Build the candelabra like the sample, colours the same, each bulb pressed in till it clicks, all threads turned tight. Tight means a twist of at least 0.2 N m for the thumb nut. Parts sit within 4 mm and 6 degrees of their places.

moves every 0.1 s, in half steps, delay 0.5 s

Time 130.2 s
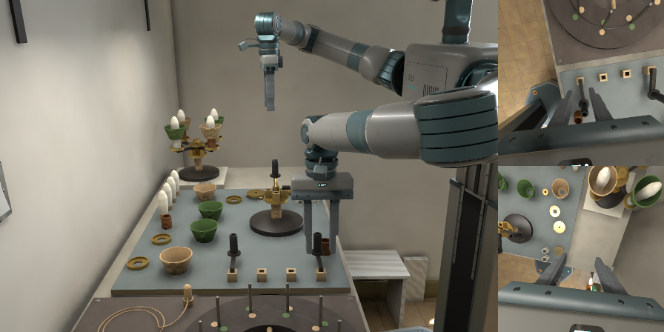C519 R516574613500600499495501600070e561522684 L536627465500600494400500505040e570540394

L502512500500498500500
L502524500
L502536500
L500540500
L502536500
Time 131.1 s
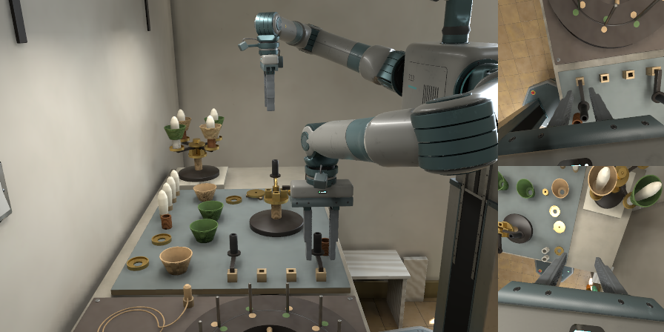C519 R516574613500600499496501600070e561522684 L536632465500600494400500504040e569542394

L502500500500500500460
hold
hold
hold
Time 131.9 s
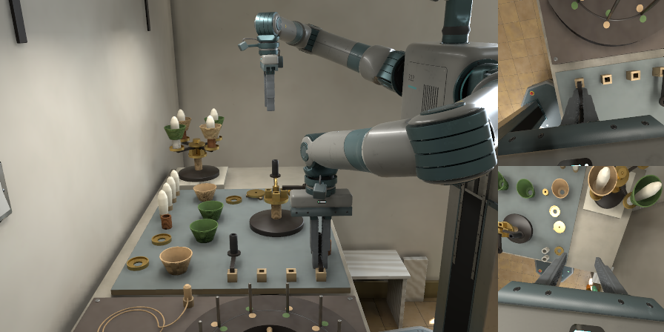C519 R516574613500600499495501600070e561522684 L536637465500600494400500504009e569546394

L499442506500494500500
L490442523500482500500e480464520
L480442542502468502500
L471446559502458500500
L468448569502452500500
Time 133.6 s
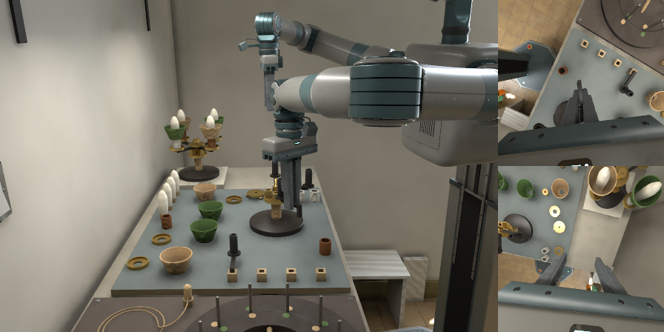C519 R516574613500600499495501600070e561522684 L521609494503600497422500438009e550530417

L464454573502448504500
L464456573502446502500e475468575
L464462571500446502500
L464468569500448502500
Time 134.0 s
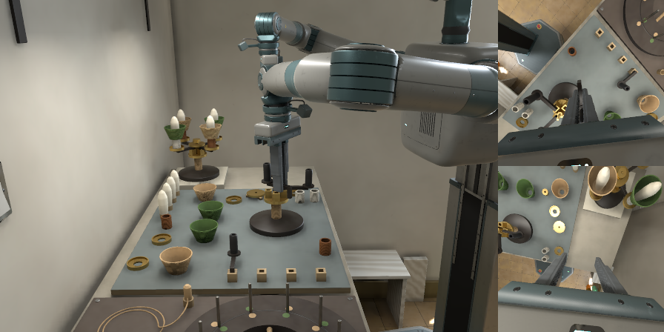C519 R516574613500600500496500600070e561522684 L516603504503600498440500420009e545526425

L468482565500452504500
L473500557502460504500
L481530538502472502500
L490554521502482502500
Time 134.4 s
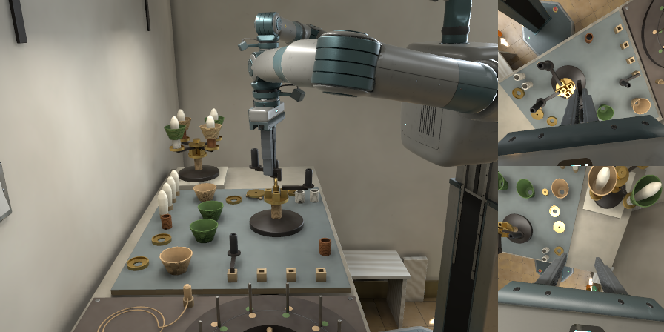C519 R516574613500600500496500600070e561522684 L510597516502600500465500406009e541522435

L497560508
L500550502
L502530500
L504514500
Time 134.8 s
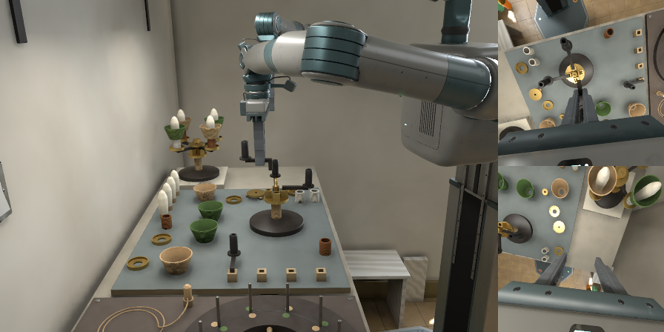C519 R516574613500600499496501600070e561522684 L505595526501600500490500401009e537518447

hold
hold
hold
L502508498
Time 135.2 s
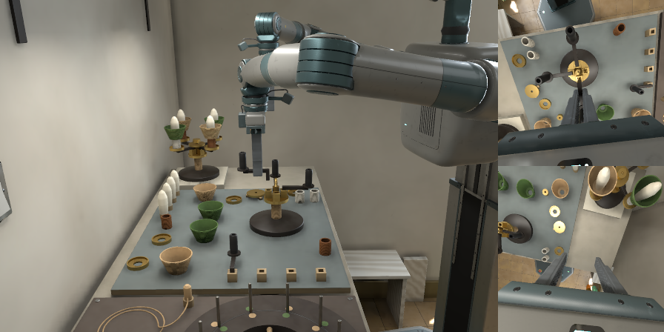C519 R516574613500600499495501600070e561522684 L503604528501600501495501400009e535524449

L502518498498500500500
L502524498
L502522498
L502518498
L502514498
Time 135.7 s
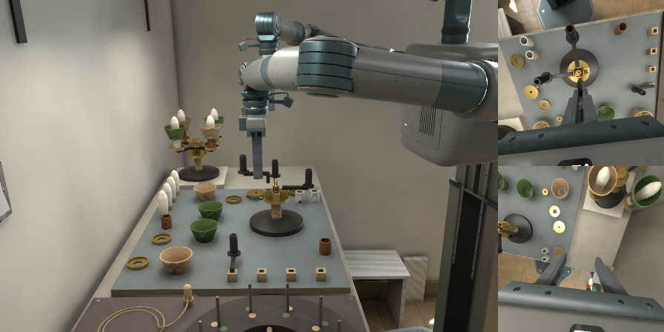C519 R516574613500600499495501600070e561522684 L504605528500600500495500400009e535524449

L504510498
L504508500
hold
hold
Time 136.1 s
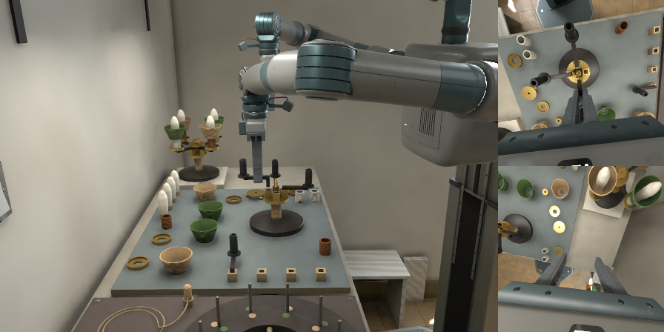C519 R516574613500600499496501600070e561522684 L504608528501600500495500400009e535526450

L502498498
hold
hold
L502510498
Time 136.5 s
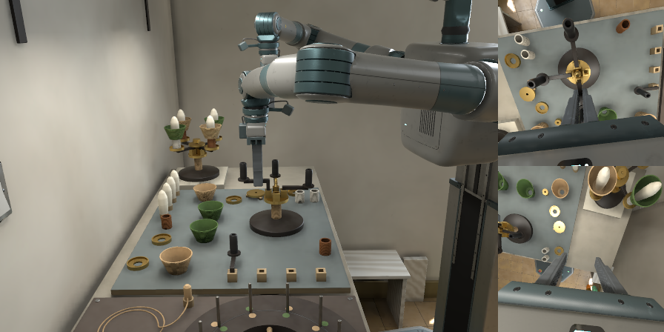C519 R516574613500600499495501600070e561522684 L504610528501600500495500400009e534527450

L502522498
L502528498
L502524498500500500517
hold
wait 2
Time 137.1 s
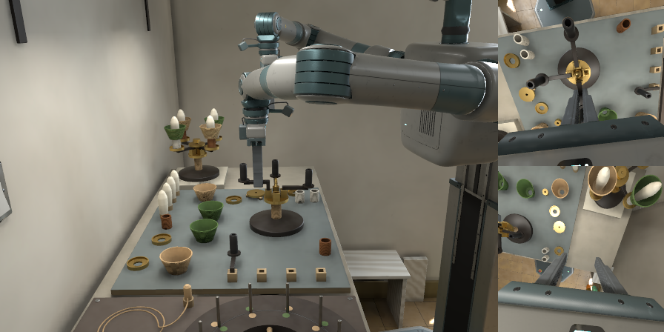C519 R516574613500600499495501600070e561522684 L504611528501600500495500400009e534528450

L504496500
L504472500
L502444496
L499406488500492500500
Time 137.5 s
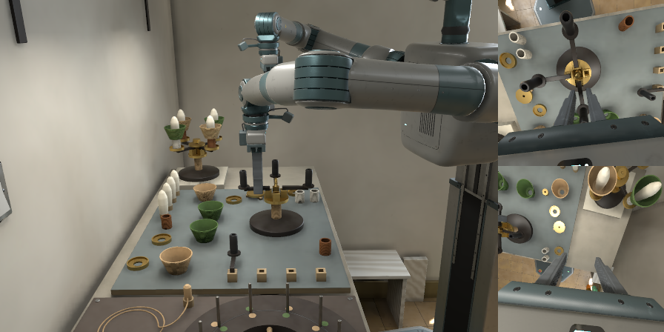C519 R516574613500600499496501600070e561522684 L503615528501600499495499400026e534531450

L498384476500484500514e519432484
L492388461502470502500e524432472
L489410445500460502500
L486444435500452502500
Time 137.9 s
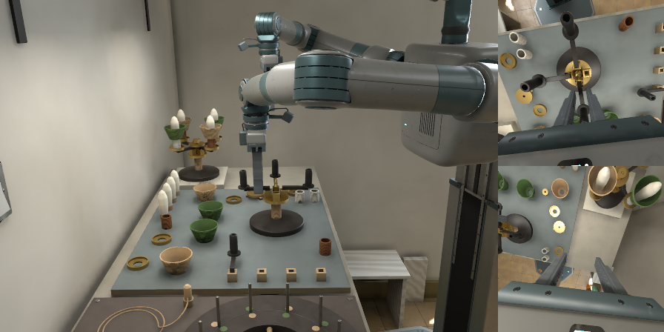C519 R516574613500600499495501600070e561522684 L504613528501600499495499400026e534530450

L484470429500450502500
L481492427500448502500
L482506429500448502500
L482514429498448502500
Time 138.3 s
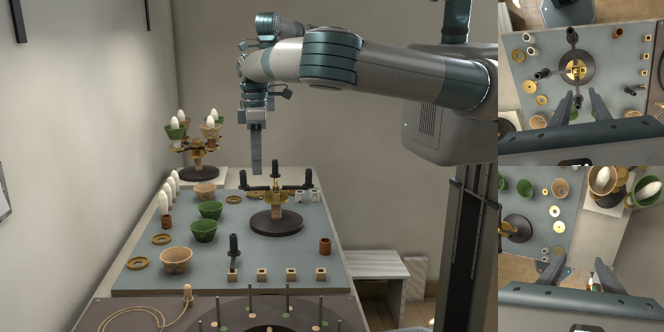C519 R516574613500600499495501600070e561522684 L503597524500600500505500400040e537521448

L484520429498448502500
L484522429498448502500
L483524427498448502500
L483524427498448502500
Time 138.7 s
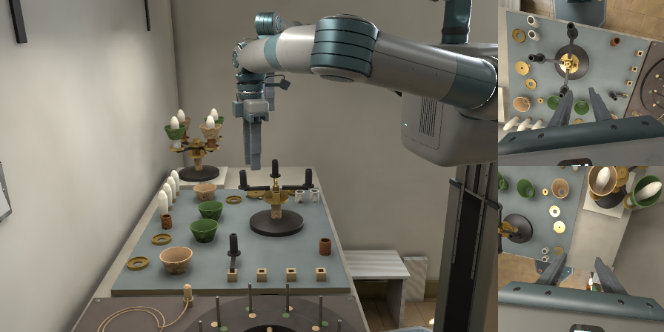C519 R516574613500600499495501600070e561522684 L499593512499600500535500406040e541516438

L483524427498448502500
L483524427498448502500
L483524427498446502500
L483524427498446500500
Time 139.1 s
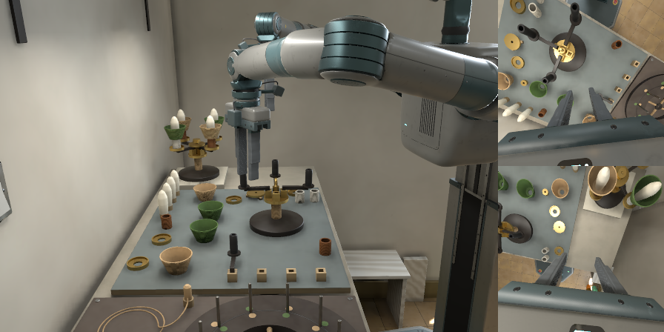C519 R516574613500600499496501600070e561522684 L496596503498600499557500418040e543517433

L483526427498448500500
L483532427498448500500e512514475
L484540429498448502500
L483554427498448502500
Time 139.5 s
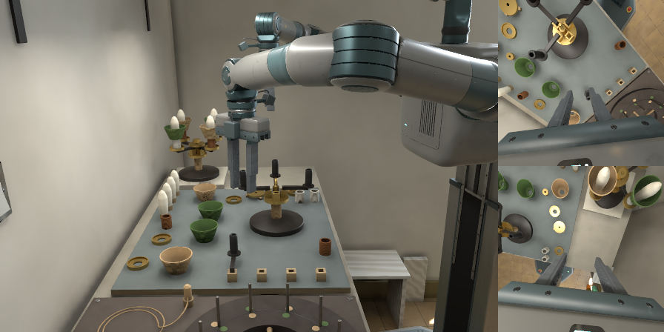C519 R516574613500600499495501600070e561522684 L493600492498600497578500438040e546519427

L484570429498450502500
L486590439498456500500
L490602451498464500500
L495594466498476500500
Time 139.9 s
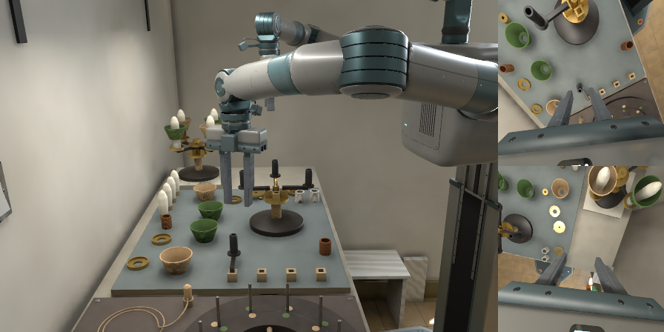C519 R516574613500600499495501600070e561522684 L490605481499600496593500462040e548521422

L498574482
L501544492
hold
hold
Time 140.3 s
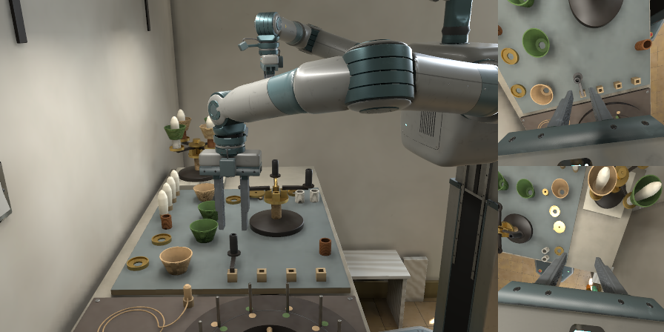C519 R516574613500600499495501600070e561522684 L487618469500600495600500490040e549528418

hold
hold
L502512498
L502526500
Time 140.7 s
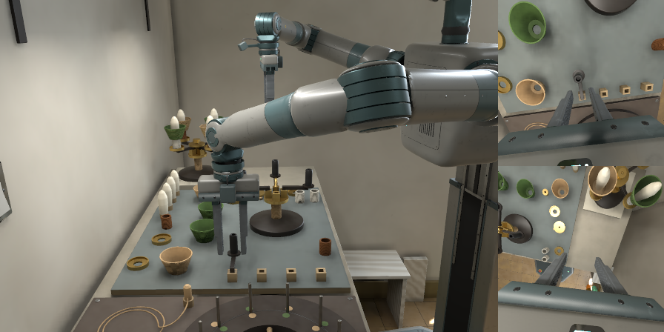C519 R516574613500600499496501600070e561522684 L487627467500600494600500496040e548533418

L502538500
L500540500
L502534498
L502526498
L502514498
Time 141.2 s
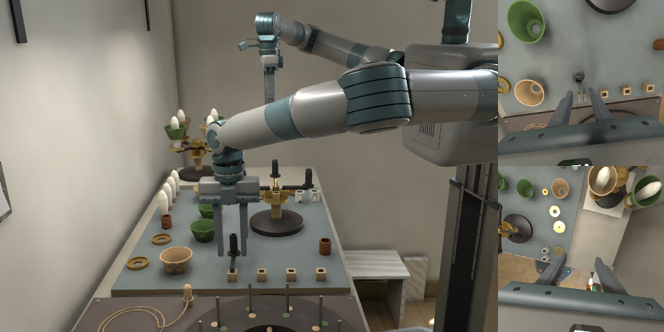C519 R516574613500600499495501600070e561522684 L487628467500600494600500496040e548534418

hold
hold
L504500500500500502460
hold
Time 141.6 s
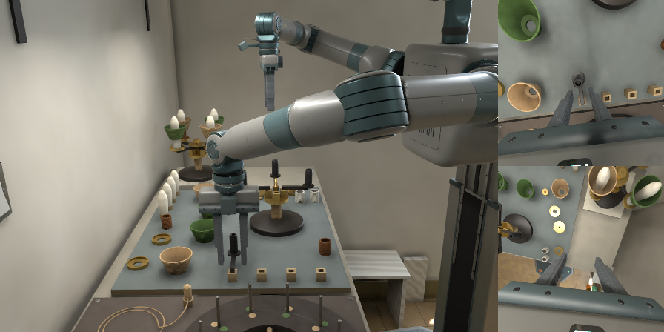C519 R516574613500600499496501600070e561522684 L487635467500600494600499496040e547538418

hold
L502498498500500500500
L502496498
L502480498e497488506
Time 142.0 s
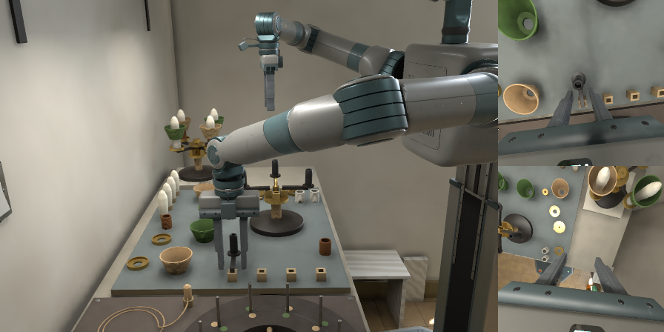C519 R516574613500600499495501600070e561522684 L487636467500600494600500496040e547538419

L502464498e500474504
L502450500500502500500e502470502
L504446502500506500500
L509454507500516500500
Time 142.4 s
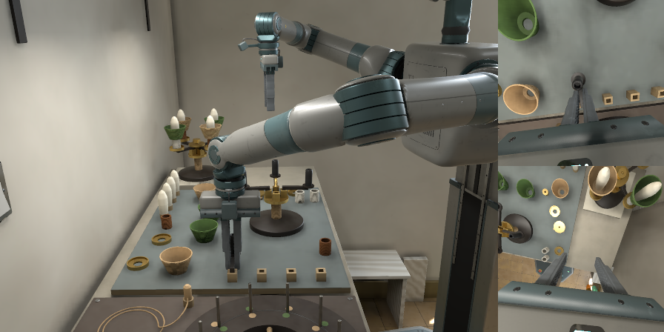C519 R516574613500600499496501600070e561522684 L487636467500600494600500496009e547538418

L511462513500528500500
L514470519500540500500
L516474523500546500500
L516476527502550500500
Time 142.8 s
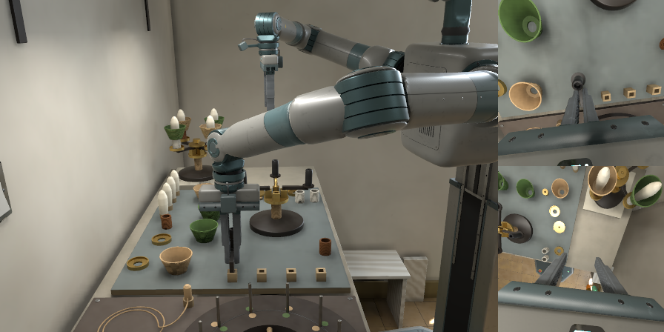C519 R516574613500600499496501600070e561522684 L487632467500600494600500495009e548535418

L518478526502552500500
L518480526502552500500
L518480526502552500500
L518480526502552500500
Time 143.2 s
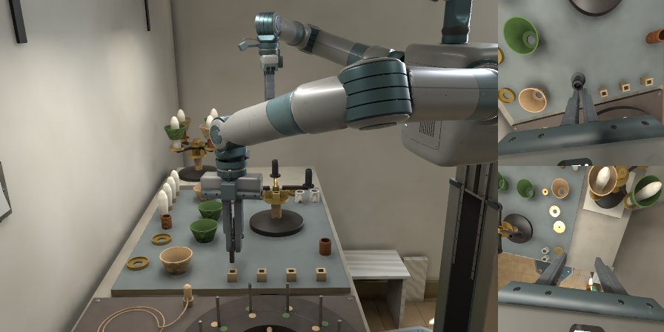C519 R516574613500600499495501600070e561522684 L488626469499600494598500480009e548532418

L518480526502552500500
L518482526502552500500
L518482526500552498500
L518482526500552498500e495490510
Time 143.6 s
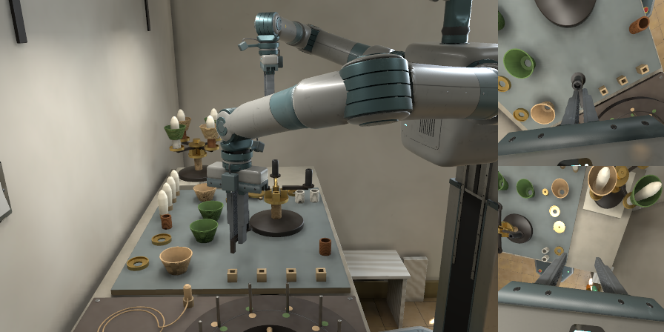C519 R516574613500600499495501600070e561522684 L490623474497600495589500454009e549530418

L519482528500552498500
L519482528502552500500
L518482526502552500500
L518482526502550500500
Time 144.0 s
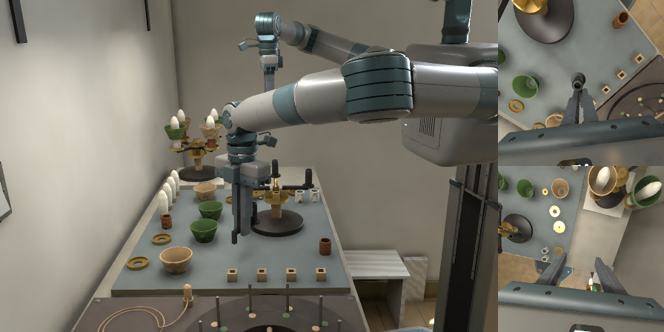C519 R516574613500600499495501600070e561522684 L493620478496600497572500431009e549529418

L518482524502550500500
L520482526500552500500
L518482526500552500500
L518482526500552498500
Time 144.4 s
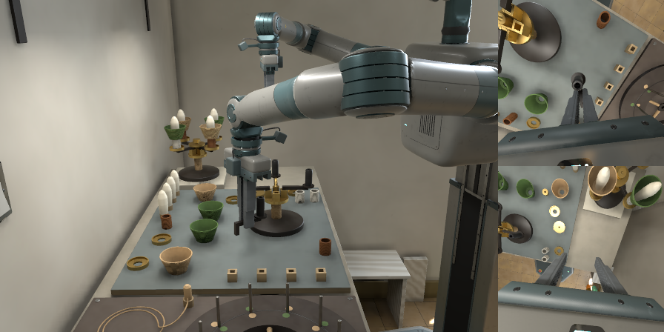C519 R516574613500600499495501600070e561522684 L495618483497600498550500413009e548528419

L518482526500552498500
L520482526500552498500
L520482526500552500500e493490515
L520482526500552500500
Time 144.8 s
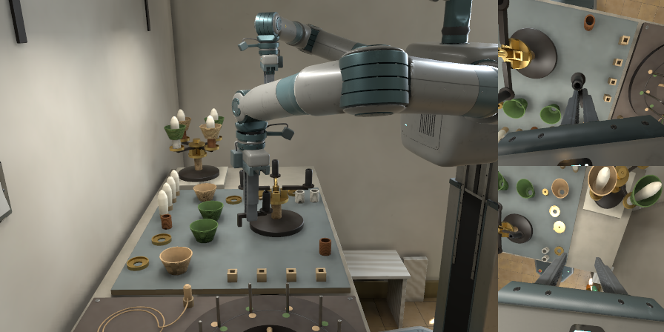C519 R516574613500600499495501600070e561522684 L498615488496600499520500402009e548527420

L518482526502552498500
L520484526502552498500
L518484526500552498500
L518484524500552500500
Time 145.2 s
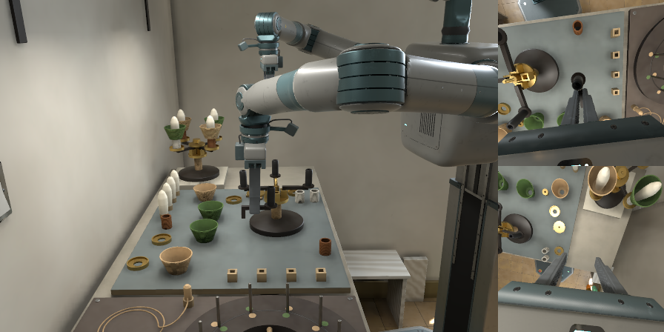C519 R516574613500600499496501600070e561522684 L501613491497600500496500400009e547527421

L518482526500552500500
L520482526500552500500
L520482526500552498500
L520482526500552498500
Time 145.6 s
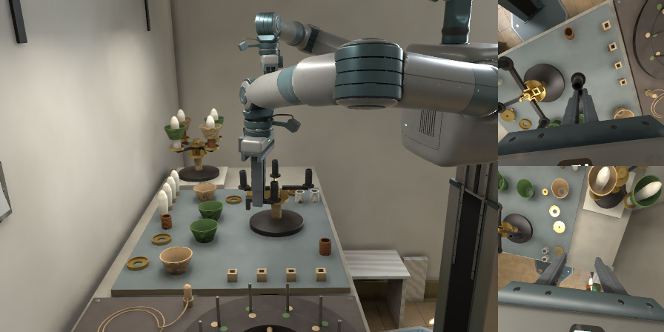C519 R516574613500600499495501600070e561522684 L503610496498600501468500405009e547525422

L518482526500550498500
L518482526500550500500
L518484522500548500500
L516488517500536500500
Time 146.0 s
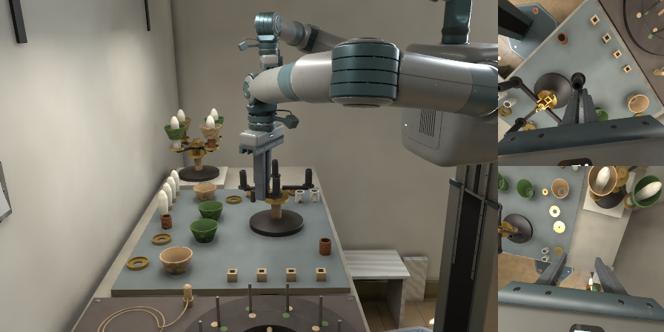C519 R516574613500600499495501600070e561522684 L506607501498600501439500421009e545525425

hold
L506496503500510500500e497494508
hold
hold
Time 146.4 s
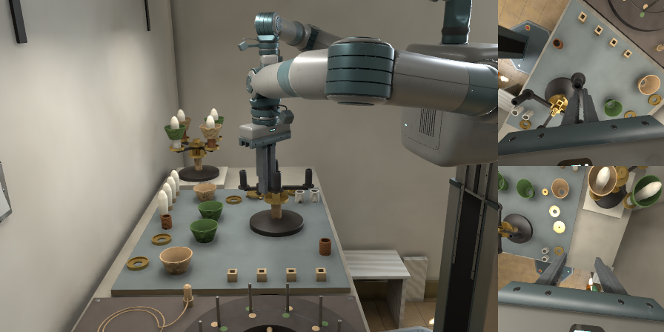C519 R516574613500600499496501600070e561522684 L508605505499600502422500437009e544524427

hold
L507494505500516500500
L511490513500530500500
L516486521498544500500
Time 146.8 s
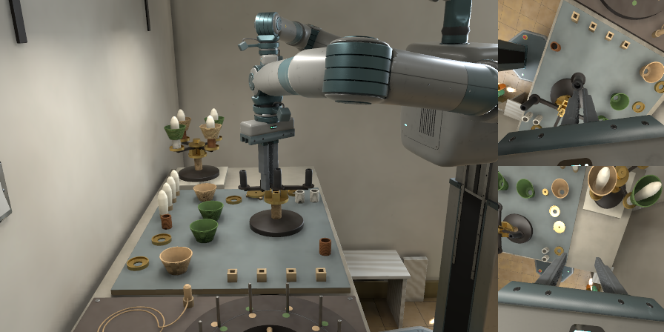C519 R516574613500600499496501600070e561522684 L510604506500600501415500448009e544524428

L518484524498550500500
L520484526498552500500
L520486526500552500500
L518488524500550500500
